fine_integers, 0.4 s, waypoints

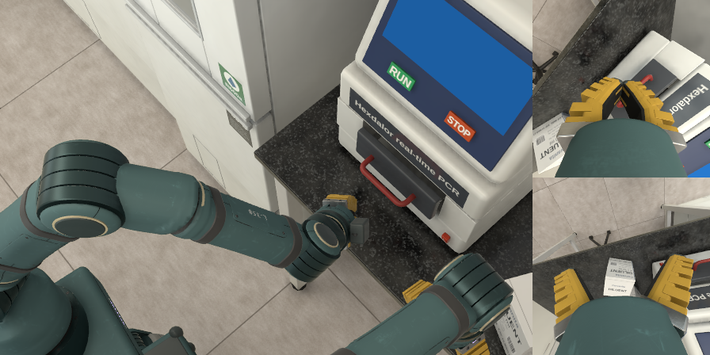R 560 -285 1148, 0 0 -100, 0 100 0, 87. L 590 -28 1028, 59 31 -74, 44 65 62, 0. Camera 294 -376 2127, 18 39 -90, 83 -56 -8
56039,-28485,114848,-9,31411,-3,8701,58954,-2821,102811,8845,24011,7305,0

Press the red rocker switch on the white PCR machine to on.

56054,-28487,114836,-10,31415,5,8699,63311,-9922,97005,11743,19458,9673,22
